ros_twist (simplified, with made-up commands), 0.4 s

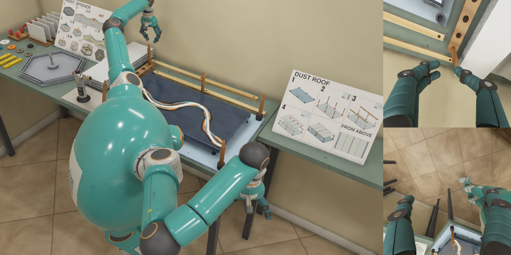R 216 -442 1136, 0 0 -100, -93 37 0, 126, tips 0 -75 146, 12 74 147, -12 74 147. L 307 788 1064, 11 14 -98, -81 59 0, 26, tips 0 22 145, 12 -21 147, -12 -20 146. Base. Camera -171 -968 2000, 29 70 -65, 93 -36 3

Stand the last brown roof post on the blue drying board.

right_twist: {linear: {x: 0.000, y: 0.000, z: 0.000}, angular: {x: 0.00, y: 0.00, z: 0.00}}
right_gripper: {position: 0.126}
right_thumb: {thumb_x: 0.000, thumb_y: 0.000, thumb_z: 0.000}
right_index: {index_x: 0.000, index_y: 0.000, index_z: 0.000}
right_middle: {middle_x: 0.000, middle_y: 0.000, middle_z: 0.000}
left_twist: {linear: {x: -0.029, y: 0.054, z: -0.035}, angular: {x: 0.01, y: 0.01, z: 0.10}}
left_gripper: {position: 0.025}
left_thumb: {thumb_x: 0.000, thumb_y: 0.000, thumb_z: 0.000}
left_index: {index_x: 0.000, index_y: 0.000, index_z: 0.000}
left_middle: {middle_x: 0.000, middle_y: 0.000, middle_z: 0.000}
cmd_vel: {linear: {x: 0.000, y: 0.000}, angular: {z: 0.000}}
